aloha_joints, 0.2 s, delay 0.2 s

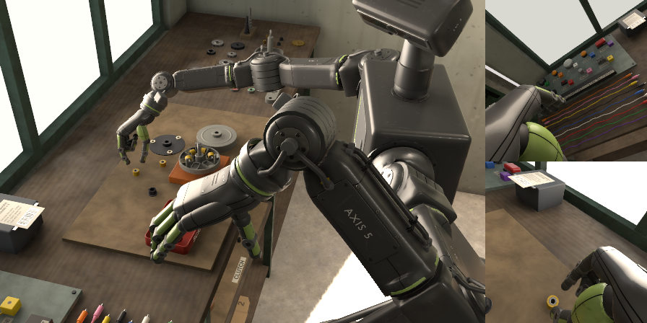R joints 70 31 -76 33 117 -52 -26, 663 -259 58, -13 40 -91, 95 31 0, 13, tips 16 27 125, 15 67 126, 7 43 74, -10 41 66, -21 39 59. L joints 33 101 15 106 104 -97 19, 326 441 457, 0 0 -100, -100 0 0, 96, tips 15 12 123, 21 -106 124, 4 -106 125, -13 -107 122, -28 -104 102. Torso joints 398. Base. Camera 227 951 976, 9 -80 -59, -99 -12 1
[0.574, 1.761, 0.263, 1.851, 1.808, -1.696, 0.327, 1.00, 0.015, 0.012, 0.123, 0.021, -0.106, 0.124, 0.004, -0.106, 0.125, -0.013, -0.107, 0.122, -0.028, -0.104, 0.102, 1.228, 0.542, -1.325, 0.568, 2.041, -0.906, -0.461, 0.14, 0.016, 0.027, 0.125, 0.015, 0.067, 0.126, 0.007, 0.043, 0.074, -0.010, 0.041, 0.066, -0.021, 0.039, 0.059, 0.398, 0.000, 0.000, 0.000]

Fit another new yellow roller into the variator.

[0.572, 1.762, 0.263, 1.851, 1.808, -1.695, 0.327, 1.00, 0.015, 0.012, 0.123, 0.021, -0.106, 0.124, 0.004, -0.106, 0.125, -0.013, -0.107, 0.122, -0.028, -0.104, 0.102, 1.193, 0.511, -1.306, 0.527, 2.042, -0.887, -0.499, 0.14, 0.015, 0.027, 0.125, 0.015, 0.067, 0.126, 0.007, 0.044, 0.075, -0.010, 0.041, 0.065, -0.022, 0.040, 0.059, 0.398, 0.000, 0.000, 0.000]
